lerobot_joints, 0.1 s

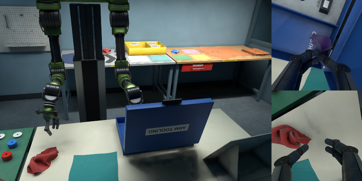R joints -2 -4 106 -15 -64 -157, 502 -233 117, 0 0 -100, -94 33 0, 43, tips 0 -30 145, 12 30 147, -12 30 147. L joints 2 13 86 -8 -59 -168, 614 249 118, 0 0 -100, 98 21 0, 0, tips 0 11 143, 12 -1 145, -12 1 144. Torso joints 743. Base. Camera 1541 12 864, -87 21 -44, 22 98 3
{"right_j1.pos": -1.7, "right_j2.pos": -4.2, "right_j3.pos": 106.0, "right_j4.pos": -14.6, "right_j5.pos": -64.4, "right_j6.pos": -157.2, "right_grip.pos": 34, "right_thumb_x.pos": 0.0, "right_thumb_y.pos": -30.5, "right_thumb_z.pos": 145.3, "right_index_x.pos": 11.5, "right_index_y.pos": 29.6, "right_index_z.pos": 146.7, "right_middle_x.pos": -11.5, "right_middle_y.pos": 29.6, "right_middle_z.pos": 146.5, "left_j1.pos": 1.7, "left_j2.pos": 12.5, "left_j3.pos": 86.2, "left_j4.pos": -7.9, "left_j5.pos": -59.4, "left_j6.pos": -167.7, "left_grip.pos": 0, "left_thumb_x.pos": 0.0, "left_thumb_y.pos": 10.6, "left_thumb_z.pos": 143.4, "left_index_x.pos": 11.5, "left_index_y.pos": -1.2, "left_index_z.pos": 145.0, "left_middle_x.pos": -11.5, "left_middle_y.pos": 0.5, "left_middle_z.pos": 144.3, "t1.pos": 743.0, "forward.pos": 0.0, "left.pos": 0.0, "turn_left.pos": 0.0}

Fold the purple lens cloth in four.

{"right_j1.pos": -1.7, "right_j2.pos": -4.1, "right_j3.pos": 105.9, "right_j4.pos": -14.6, "right_j5.pos": -64.4, "right_j6.pos": -157.2, "right_grip.pos": 35, "right_thumb_x.pos": 0.0, "right_thumb_y.pos": -31.3, "right_thumb_z.pos": 145.2, "right_index_x.pos": 11.5, "right_index_y.pos": 29.7, "right_index_z.pos": 146.6, "right_middle_x.pos": -11.5, "right_middle_y.pos": 29.7, "right_middle_z.pos": 146.5, "left_j1.pos": 1.8, "left_j2.pos": 9.7, "left_j3.pos": 87.0, "left_j4.pos": -8.0, "left_j5.pos": -57.2, "left_j6.pos": -167.4, "left_grip.pos": 0, "left_thumb_x.pos": 0.0, "left_thumb_y.pos": -15.4, "left_thumb_z.pos": 128.4, "left_index_x.pos": 11.5, "left_index_y.pos": 19.0, "left_index_z.pos": 132.7, "left_middle_x.pos": -11.5, "left_middle_y.pos": 19.2, "left_middle_z.pos": 132.6, "t1.pos": 743.0, "forward.pos": 0.0, "left.pos": 0.0, "turn_left.pos": 0.0}
